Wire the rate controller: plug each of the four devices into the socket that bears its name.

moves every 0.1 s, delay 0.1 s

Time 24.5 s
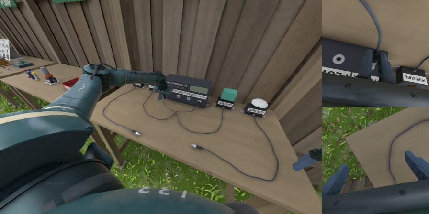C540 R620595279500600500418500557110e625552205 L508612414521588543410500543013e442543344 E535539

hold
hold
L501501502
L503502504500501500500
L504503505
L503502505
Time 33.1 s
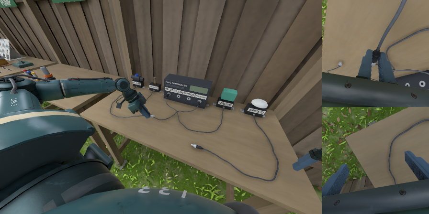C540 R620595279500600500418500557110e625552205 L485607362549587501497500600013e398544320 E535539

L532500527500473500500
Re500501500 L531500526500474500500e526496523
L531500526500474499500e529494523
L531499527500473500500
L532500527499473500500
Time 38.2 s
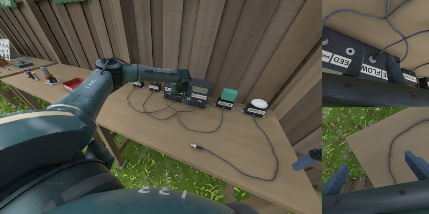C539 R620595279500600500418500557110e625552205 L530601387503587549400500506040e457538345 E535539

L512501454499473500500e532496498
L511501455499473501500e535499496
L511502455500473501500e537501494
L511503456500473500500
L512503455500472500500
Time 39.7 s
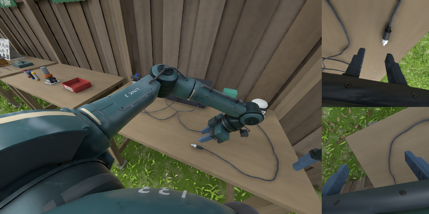C540 R620595279500600500418500557110e625552205 L546610326455587521456499410040e502538329 E535539

L504505488500495500500e526449468
L504503492501493499500e519467474
L504504491500494499500e510491487
L502504493
L500501498500499500500
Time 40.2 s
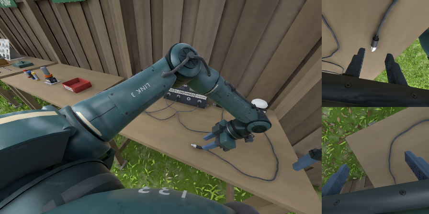C540 R620595279500600500418500557110e625552205 L548612321453587518464500407040e510525319 E535539

hold
L500500500
L500501501
L498504502
L495509504
L492517506500501500500
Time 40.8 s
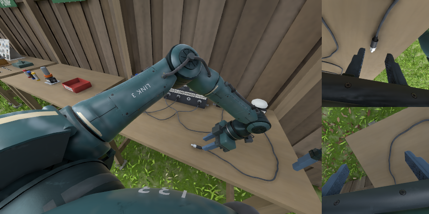C539 R620595279500600500418500557110e625552205 L547613321453586518464500407040e510525319 E535539

L492523507
L494522505
L498517502
L499510500
L499505500
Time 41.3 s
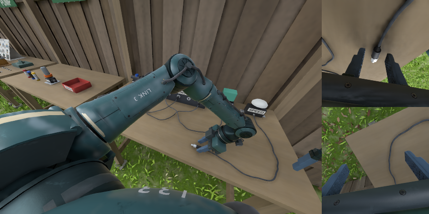C540 R620595279500600500418500557110e625552205 L544623323453586518463500407040e510531321 E535539

hold
hold
L501500500500500500460
hold
hold
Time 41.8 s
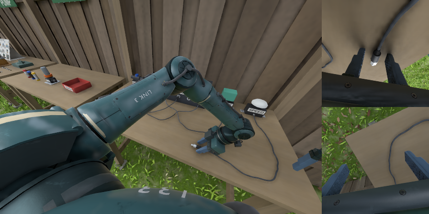C540 R620595279500600500418500557110e625552205 L544624323453586518463500407034e510532321 E535539

hold
hold
hold
hold
hold
L499493503
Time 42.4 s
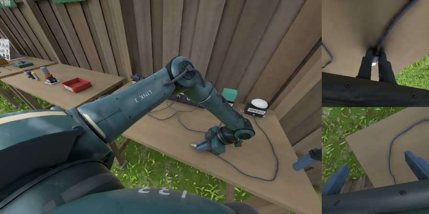C540 R620595279500600500418500557110e625552205 L544624323453586518463500407013e510532321 E535539

L498485507500502500500e496486501
L497475514500508499500
L496469521500516500500
L496470531500522500500
L495475538500526500500e473486517
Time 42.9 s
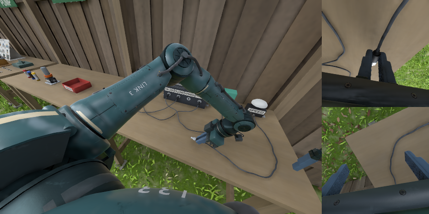C539 R620595279500600500418500557110e625552205 L543615329456587524452500412013e506524323 E535539

L494484541500528500500e466498524
L493492542500528500500e465506525
L494497541500528500500e468507521
L495499539500528499500e468505518
L496500538500528499500e466507517
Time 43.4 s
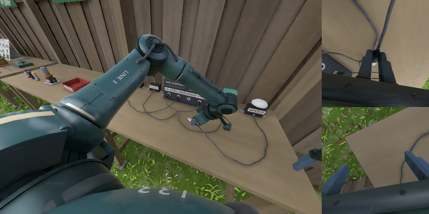C540 R620595279500600500418500557110e625552205 L540607352476587542413500451013e486522336 E535539

L495500538500528500500e465507515
L495500538500528500500e468503511
L496499539500528500500e468506510
L497500540500528500500e468513510
L499504542500528500500
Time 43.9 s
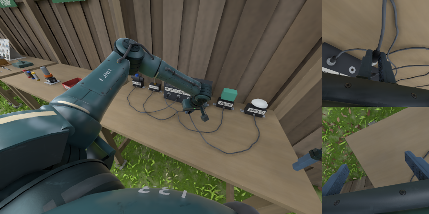C539 R620595279500600500418500557110e625552205 L538607371498588548400500496013e472525341 E535539

L504508545500528500500
L510510546500526500500
L512511537500517500500
L511510526501508500500
L508507514501503500500
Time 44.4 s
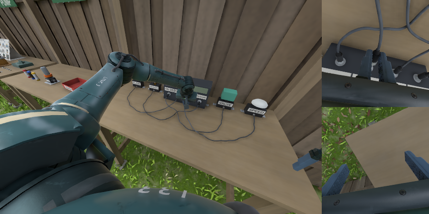C540 R620595279500600500418500557110e625552205 L541611393519588543408500540013e466535344 E535539

L505503506
L502501502
hold
hold
hold
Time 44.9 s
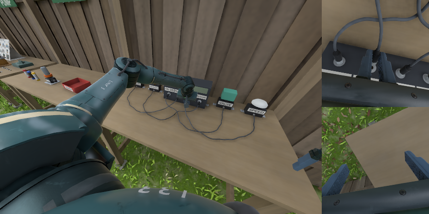C540 R620595279500600500418500557110e625552205 L543613398520588543410500543013e469538344 E535539

L501500503
L502499506
L503500506
L503499507500501500500
L503499506
L502500505
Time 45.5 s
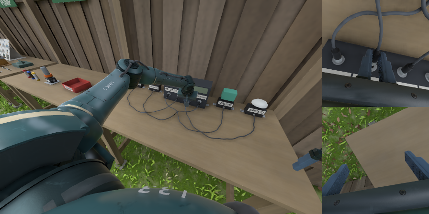C540 R620595279500600500418500557110e625552205 L544613400520588543410500543013e471539344 E535539

L502501505
L503500507501500499500e507500499
L504499509
L505499511502500499500
L506499512
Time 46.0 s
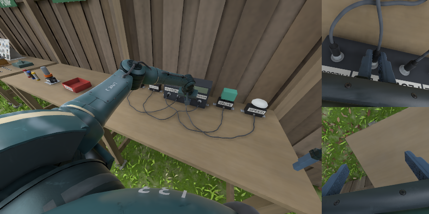C539 R620594279500600500418500557110e626552205 L545613403521588543410500543013e474540343 E535539

L506499513503500498500
hold
hold
L502500505502500499500
L500500501500500500500
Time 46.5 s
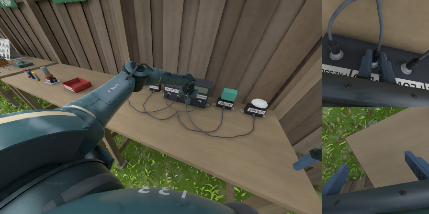C539 R620594279500600500418500557110e626552205 L546613405520588543410500543013e476541343 E535539

L500500499
L499500497
hold
L499500497499500500500
hold
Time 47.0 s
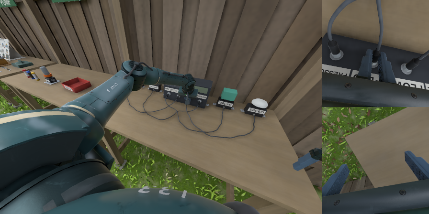C540 R620595279500600500418500557110e625552205 L546613404520588543410500543013e474540343 E535539

hold
L500499500500500500500
hold
hold
hold
L499499499500500500511
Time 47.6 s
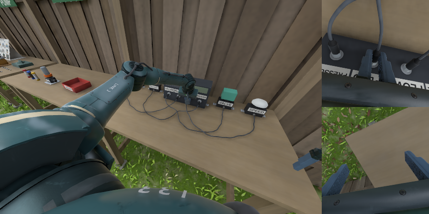C540 R620595279500600500418500557110e625552205 L546613404521588543410500543013e475541343 E535539

hold
L500500500
hold
hold
L499497497
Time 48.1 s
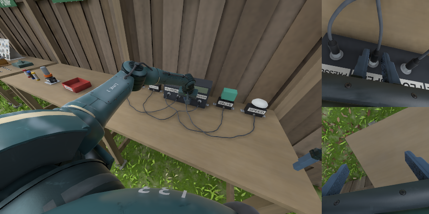C540 R620595279500600500418500557110e625552205 L546613404521588543410500543024e474541343 E535539

L498493494499500500500
L495486490
L494480486500500500535
L491474481
L488471475
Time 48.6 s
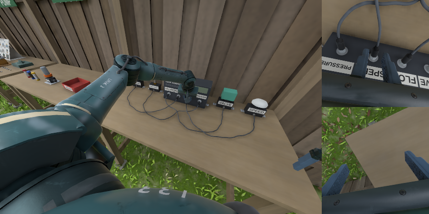C540 R620595279500600500418500557110e625552205 L544606399521588543410500543030e470536344 E535539

L485472470e474474499
L484475467e474475497
L485481469
L488486474
L491491482499500501500
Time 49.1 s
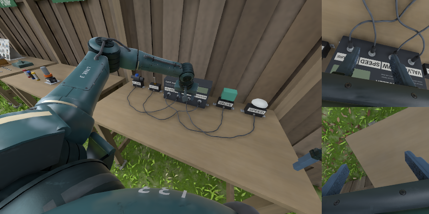C539 R620595279500600500418500557110e625552205 L536593384521588543410500543059e456524343 E535539

L494494488
L497497494
hold
hold
hold
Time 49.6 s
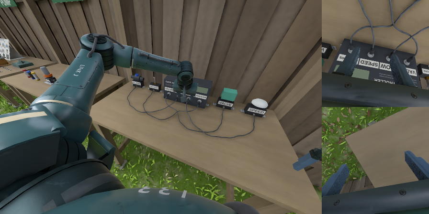C540 R620595279500600500418500557110e625552205 L534590379520588542410500543059e452521342 E535539

hold
hold
hold
hold
hold
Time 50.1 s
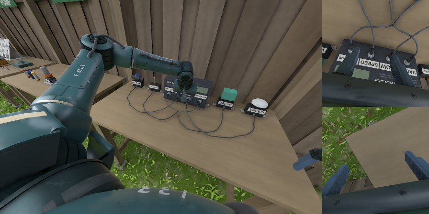C540 R620595279500600500418500557110e625552205 L534591379520588542410500543059e452522342 E535539

done
